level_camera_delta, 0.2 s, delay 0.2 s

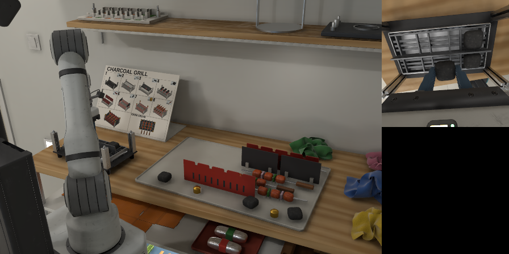R -424 663 1393, 1 100 0, 85 -1 -53, 41. Base. Camera 1638, -1 42 91, 100 3 0

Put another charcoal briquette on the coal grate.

R493508504500500500489
